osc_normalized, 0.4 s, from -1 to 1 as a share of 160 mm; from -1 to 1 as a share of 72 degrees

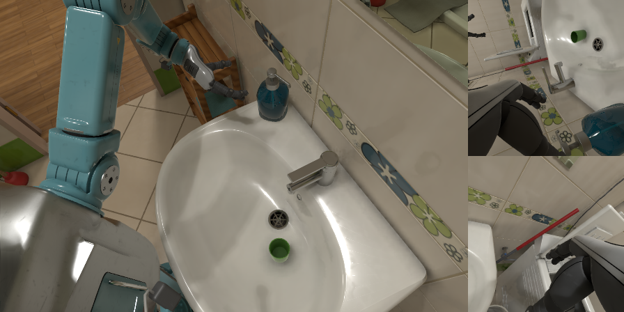R 433 32 1245, 0 0 -100, 100 0 0, 96, tips 15 -12 123, 21 106 124, 4 106 125. L 198 626 1073, 70 48 -53, -56 83 0, 96, tips 15 12 123, 21 -106 124, 4 -106 125. Camera 440 112 1712, -24 41 -88, 95 29 -13

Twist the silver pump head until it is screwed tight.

done
